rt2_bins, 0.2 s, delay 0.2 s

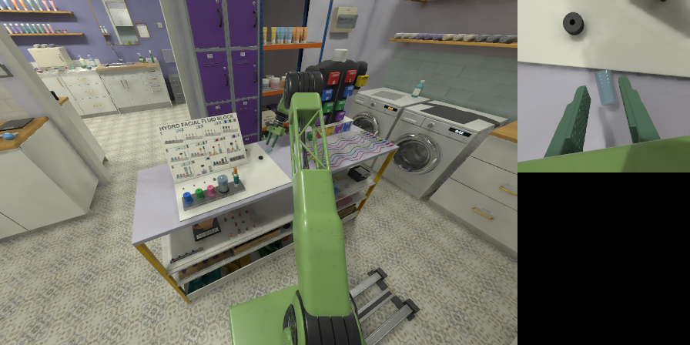R 956 -162 897, -24 44 -87, 87 49 0, 37. Base. Head -16 40. Camera 22 172 1495, 74 -21 -64, -27 -96 0

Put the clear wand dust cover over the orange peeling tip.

0 127 128 120 128 128 128 164 128 128 128 128 128
